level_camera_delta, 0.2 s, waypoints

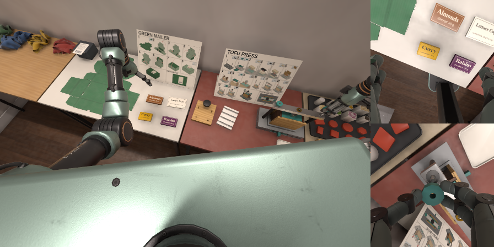R 692 596 332, 0 100 0, -73 0 -68, 23, tips 0 -21 145, 12 19 147, -12 18 146. L -253 567 452, 0 100 0, 99 0 11, 126, tips 0 75 145, 12 -74 147, -12 -74 147. Base. Camera 832, 0 92 39, 100 0 0

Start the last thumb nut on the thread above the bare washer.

R501501499500500500485t500510497i500490497m500494498 L500500500 B500500500
